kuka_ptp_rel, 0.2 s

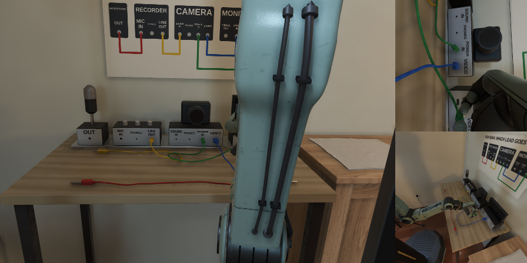R joints 79 6 112 2 -54 -58, 188 -607 859, -35 -67 -65, 81 -56 14, 1, tips 22 40 128, 26 68 130, 8 52 85, -13 48 76. Torso joints 565. Base. Camera 60 289 1163, 32 -90 -30, -94 -34 3

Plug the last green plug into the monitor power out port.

PTP_REL {A1 5.66, A2 1.32, A3 -0.73, A4 14.00, A5 -2.46, A6 -12.86}
GRIP(0.0)
SET_thumb({thumb_x -0.2, thumb_y 2.0, thumb_z -0.8})
SET_index({index_x 0.0, index_y -2.1, index_z -1.1})
SET_middle({middle_x 0.0, middle_y -0.5, middle_z -2.7})
SET_ring({ring_x 0.0, ring_y 0.1, ring_z -2.5})
